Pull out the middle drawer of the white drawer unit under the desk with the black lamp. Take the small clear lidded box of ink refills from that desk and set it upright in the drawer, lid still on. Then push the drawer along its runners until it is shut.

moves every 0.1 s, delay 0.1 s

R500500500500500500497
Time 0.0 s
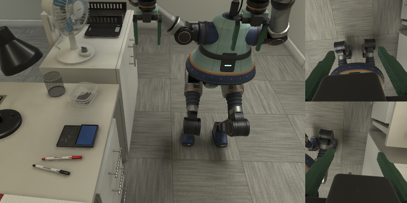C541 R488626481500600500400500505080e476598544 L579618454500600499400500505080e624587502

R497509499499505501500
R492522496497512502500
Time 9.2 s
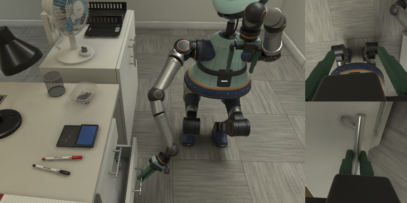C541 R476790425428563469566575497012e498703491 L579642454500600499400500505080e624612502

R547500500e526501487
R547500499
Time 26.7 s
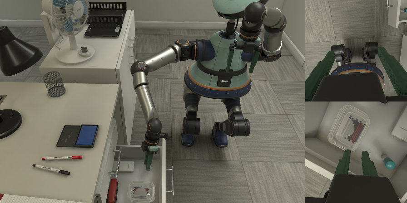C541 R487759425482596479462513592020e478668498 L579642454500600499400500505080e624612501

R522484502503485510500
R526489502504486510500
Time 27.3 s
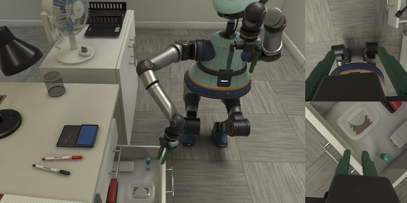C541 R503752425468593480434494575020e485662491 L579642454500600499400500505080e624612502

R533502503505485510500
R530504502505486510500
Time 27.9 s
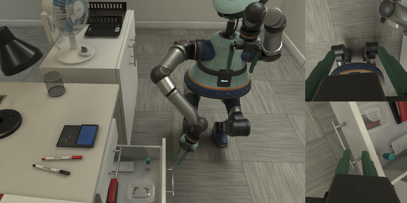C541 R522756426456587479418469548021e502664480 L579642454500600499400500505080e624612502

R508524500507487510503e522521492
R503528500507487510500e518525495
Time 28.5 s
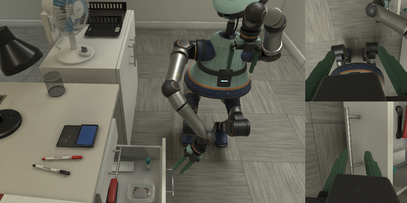C541 R524774426443579478418445516030e515680476 L579642454500600499400500505080e624612502

R488536495505492506500e514530505
R485532493502495504500e508529508
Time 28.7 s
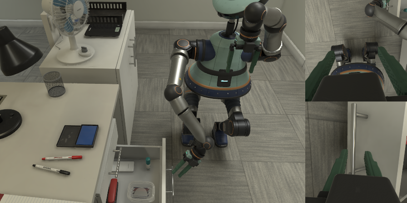C541 R522782425440577478420440507030e518687476 L579642454500600499400500505080e624612502

R484524493e502524508
R489513496
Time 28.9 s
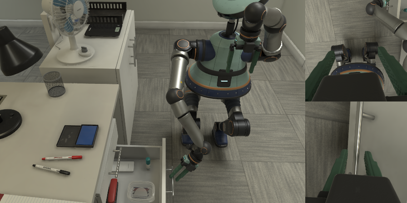C541 R519789424439576478422438504030e520694478 L579642454500600499400500505080e624612501

hold
R500500499
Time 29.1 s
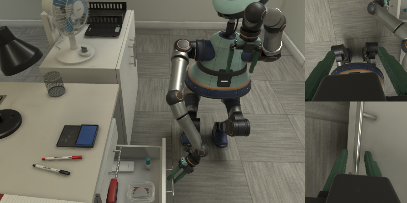C541 R517791424439576477422438504030e520697479 L579642454500600499400500505080e624612501

hold
hold
hold
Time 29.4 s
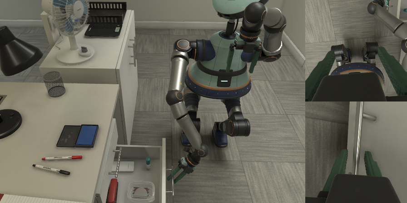C541 R517791423439576477422438504030e520697479 L579642454500600499400500505080e624612501

hold
R500500500500500500470
hold
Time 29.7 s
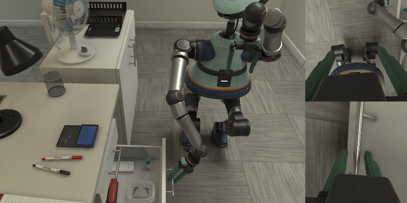C541 R517791423439576477421438504030e520697479 L579642454500600499400500505080e624612501

hold
hold
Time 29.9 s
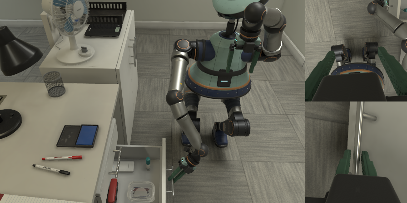C541 R517791423439576477421438504014e520697479 L579642454500600499400500505080e624612501

hold
hold
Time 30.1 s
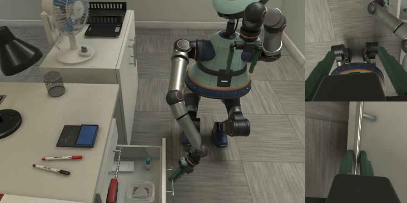C541 R517791423439576477422438504012e520697479 L579642454500600499400500505080e624612501

R495500500
R487500500
R473500501
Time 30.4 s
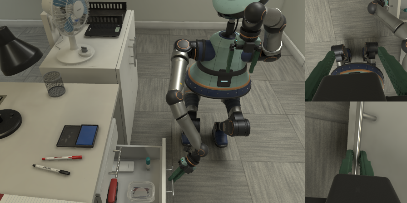C541 R517791423439576477421438504012e520697479 L579642454500600499400500505080e624612501

R460500501
R453500501
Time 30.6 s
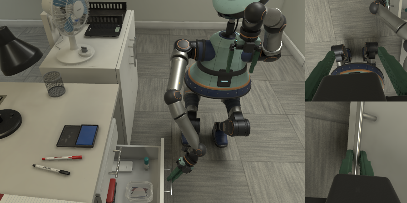C541 R513791423440577477421439503012e517696480 L579642454500600499400500505080e624612501

R451500501
R451501501
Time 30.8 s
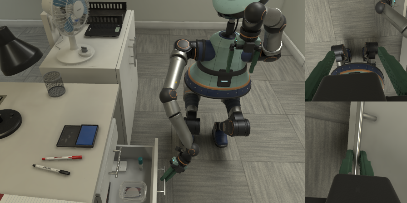C541 R504791424440577477421439503012e511695481 L579642454500600499400500505080e624612501

R451501502
R451501502e477501512
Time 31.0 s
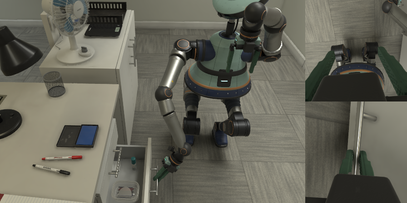C541 R494791424440577477421439503012e506694483 L579642454500600499400500505080e624612501

R451501502e478504513
R451501502e481503513
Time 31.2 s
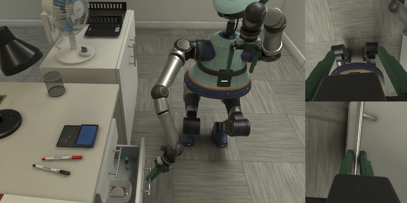C541 R485791425440577477421439503012e501693485 L579642454500600499400500505080e624612501

R451501502
R452501502
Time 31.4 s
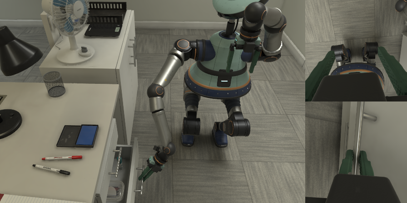C541 R475791425440577477421439503012e496694488 L579642454500600499400500505080e624612501

R454501502
R461501501
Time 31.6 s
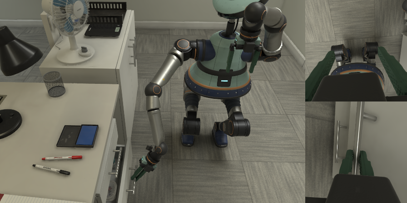C541 R465791426440577477421439503012e494694490 L579642454500600499400500505080e624612502

R471501501
R480501501499501500500
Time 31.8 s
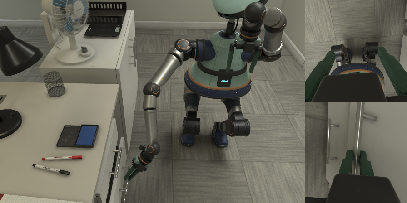C541 R459791426440576477421439503012e492695491 L579642454500600499400500505080e624612502

R485501501
R490501501
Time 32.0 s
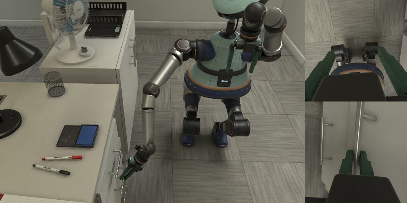C541 R452791426440576477421439503012e492695492 L579642454500600499400500505080e624612502

hold
hold
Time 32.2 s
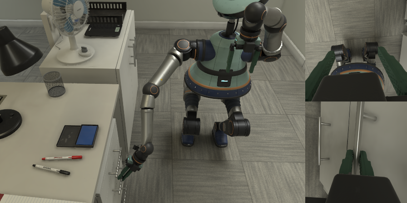C541 R451791426440577477421439503012e491696492 L579642454500600499400500505080e624612502

hold
R496500501499501501520
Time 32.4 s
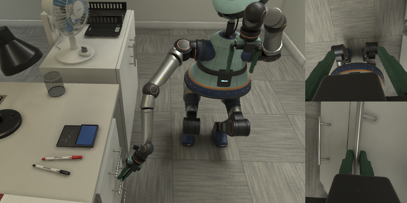C541 R451791426440577477421439503012e491696492 L579642454500600499400500505080e624612502

hold
hold
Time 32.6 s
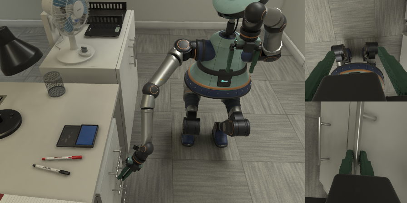C541 R450791427439576477421438503017e491696492 L579642454500600499400500505080e624612502

hold
R501500499
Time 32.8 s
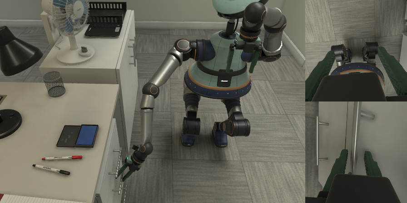C541 R449791427439576477421438504032e491696492 L579642454500600499400500505080e624612502

hold
R503497501
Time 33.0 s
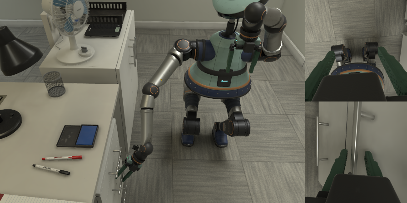C541 R449791427439576477421438504032e491696492 L579642454500600499400500505080e624612502

R511488505
R518481508501500500507
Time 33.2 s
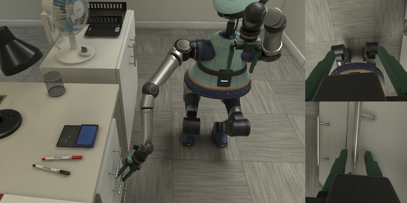C541 R450790427439576477421438504032e491695493 L579642454500600499400500505080e624612502

R524479509
R529480508500501500516
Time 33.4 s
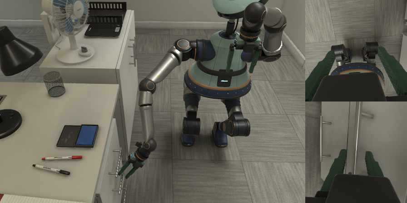C541 R455785429439576477421438503038e487690493 L579642454500600499400500505080e624612502

R533481507
R529484505501500500500
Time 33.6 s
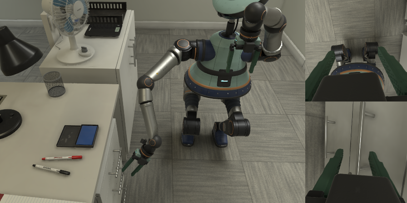C541 R462781430439576477421438504050e485686494 L579642454500600499400500505080e624612501

R516492503
hold
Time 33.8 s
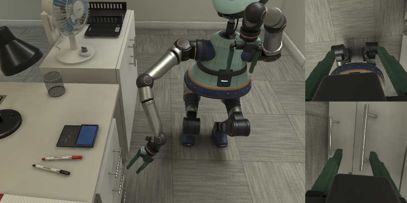C541 R467778431439576477422438504050e484684494 L579642454500600499400500505080e624612501

hold
hold
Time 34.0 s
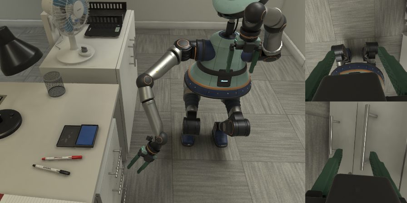C541 R468778431439576477421438504050e484683494 L579642454500600499400500505080e624612501

hold
hold
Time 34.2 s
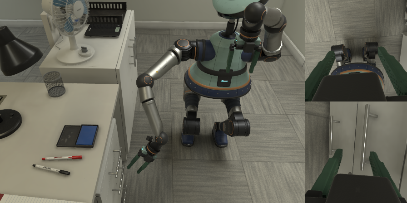C541 R468778431439576477421438504050e484683494 L579642454500600499400500505080e624612502

hold
hold
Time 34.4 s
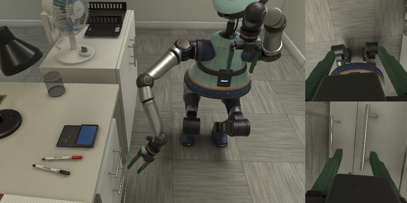C541 R468778431439576477421438504050e484683494 L579642454500600499400500505080e624612502

hold
hold
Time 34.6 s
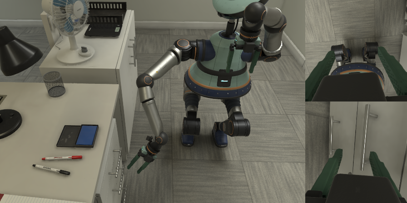C541 R468778431439576477421438504050e484683494 L579642454500600499400500505080e624612502

done
